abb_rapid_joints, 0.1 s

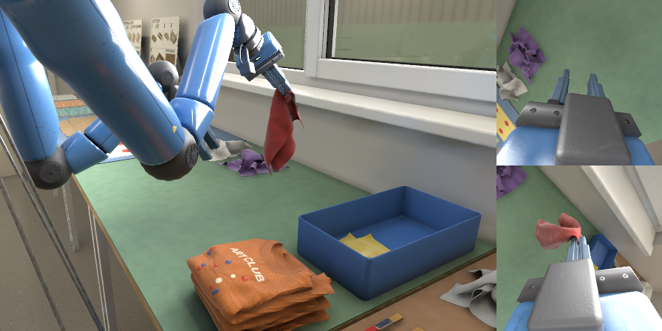R joints -36 34 109 -26 -103 -33, 606 49 1093, 71 -1 -71, 57 -58 58, 3. L joints 0 -1 131 3 -100 -57, 487 203 920, 50 -5 -86, -75 -53 -40, 37. Torso joints 638. Base. Camera 41 -688 1209, 51 80 -32, 84 -54 0
T_ROB_R: MoveAbsJ [-35.9,33.8,109.0,-25.7,-102.6,-33.4], vmax, fine, tool0;
T_ROB_R: g_MoveTo 2.7;
T_ROB_L: MoveAbsJ [-0.1,-1.4,131.3,3.1,-99.7,-57.3], vmax, fine, tool0;
T_ROB_L: g_MoveTo 37.1;
Set_torso [637.8];
Set_base [0.0,0.0,0.0];

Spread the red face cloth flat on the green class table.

T_ROB_R: MoveAbsJ [-36.1,34.0,108.4,-25.8,-102.4,-23.9], vmax, fine, tool0;
T_ROB_R: g_MoveTo 1.7;
T_ROB_L: MoveAbsJ [-0.6,-2.1,130.9,3.7,-98.7,-51.2], vmax, fine, tool0;
T_ROB_L: g_MoveTo 34.1;
Set_base [-0.1,0.0,0.0];
